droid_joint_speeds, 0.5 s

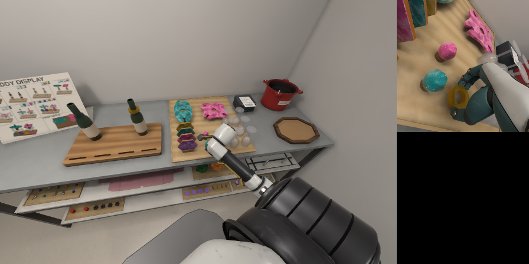R joints -6 33 119 0 -87 43, 383 -426 26, -10 -14 -98, 82 -57 0, 44, tips 16 15 125, 24 74 125, 6 75 125, -10 40 58, -22 41 53. Torso joints 323. Base. Head -35 45. Camera 82 -51 622, 54 -40 -74, -57 -82 3

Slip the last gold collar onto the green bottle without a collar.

[0.48, -0.16, 0.13, 0.08, -0.41, -0.49, 0.69, 0.000, 0.000, 0.000, 0.000, 0.000, 0.000, 0.000, 0.000, 0.000, -0.002, 0.005, -0.002, -0.001, 0.002, -0.003, 0.000, 0.000, 0.000, 0.000, 0.00, 0.00]
